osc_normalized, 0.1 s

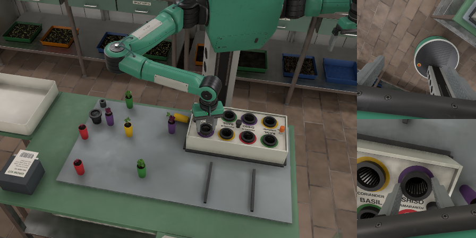R 538 -248 112, -1 0 -100, 0 -100 0, 51. L 398 331 338, 0 0 -100, 0 -100 0, 110. Base. Camera 1403 -512 1110, -68 12 -73, 17 99 1

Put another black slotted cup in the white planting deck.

[0.000, -0.005, -0.010, 0.000, 0.000, 0.000, 0.12, 0.000, 0.000, 0.000, 0.000, 0.000, 0.000, -1.00, 0.000, 0.000, 0.000]
